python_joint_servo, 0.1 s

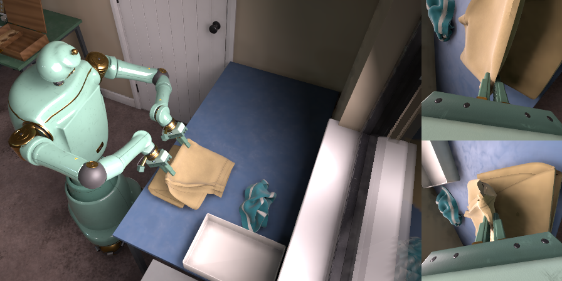R joints 104 15 -114 105 -153 86 -10, 537 -38 107, 57 -2 -82, -82 4 -57, 9. L joints 66 36 -70 113 65 -103 9, 546 131 106, 58 -4 -82, -81 4 -58, 8. Torso joints 299. Base. Camera 961 -765 1338, -20 60 -77, 95 31 0
right.servo_j([1.809, 0.262, -1.988, 1.827, -2.672, 1.494, -0.174])
right.gripper.move(0.009)
left.servo_j([1.157, 0.623, -1.226, 1.981, 1.140, -1.789, 0.157])
left.gripper.move(0.008)
torso.move(0.299)
base.move(0.000, 0.000, 0.000)

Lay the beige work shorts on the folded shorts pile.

right.servo_j([1.789, 0.253, -2.011, 1.860, -2.707, 1.510, -0.130])
right.gripper.move(0.005)
left.servo_j([1.123, 0.637, -1.246, 2.019, 1.112, -1.798, 0.189])
left.gripper.move(0.007)
